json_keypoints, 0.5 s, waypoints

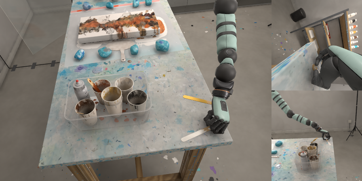R 584 339 884, 53 -23 -82, 53 84 10, 4, tips 15 31 110, 22 58 110, 5 43 74, -11 40 66, -27 37 59. Base. Camera 1082 447 1637, -46 -48 -75, -67 74 -6
{"arm": {"points": [520.3, 366.8, 981.6, 577.3, 328.4, 882.4, 590.2, 348.9, 884.8], "thumb": [15.5, 31.0, 109.5], "index": [21.8, 57.5, 110.1], "middle": [5.0, 43.3, 73.8], "ring": [-11.3, 40.3, 66.2], "little": [-27.0, 37.3, 59.0]}, "base": [0.0, 0.0, 0.000]}

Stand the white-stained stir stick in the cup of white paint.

{"arm": {"points": [519.9, 364.3, 991.0, 577.2, 327.6, 891.7, 587.9, 344.4, 893.6], "thumb": [16.6, 40.5, 104.5], "index": [20.9, 49.8, 105.3], "middle": [5.0, 43.4, 69.0], "ring": [-11.4, 40.3, 61.5], "little": [-27.0, 37.3, 55.7]}}
